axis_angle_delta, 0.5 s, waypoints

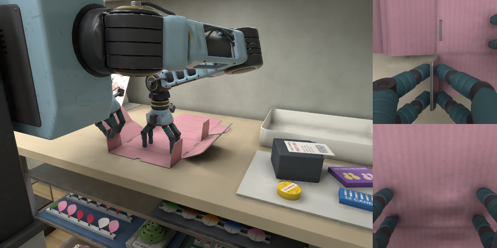R 410 -70 866, 0 0 -100, -1 -100 0, 94, tips 19 -55 131, 19 55 131, -19 54 131, -19 -55 131. L 344 80 914, 21 0 -98, -2 -100 0, 1, tips 19 7 132, 19 -10 132, -19 -10 131, -19 8 132. Base. Camera -280 -494 1223, 85 40 -33, 43 -90 1

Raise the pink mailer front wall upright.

right position: 0.0 0.0 -1.0; rotation: 0.77 -0.50 0.40 0.2; gripper: 9.4; thumb: 0.0 0.0 0.0; index: 0.0 0.0 0.0; middle: 0.0 0.0 0.0; ring: 0.0 0.0 0.0
left position: 0.6 0.0 0.1; rotation: 0.01 1.00 0.00 5.2; gripper: 0.0; thumb: 0.0 -2.6 -1.7; index: 0.0 3.8 -2.8; middle: 0.0 3.6 -2.6; ring: 0.0 -3.7 -2.7
base: 0.0 0.0 0.0
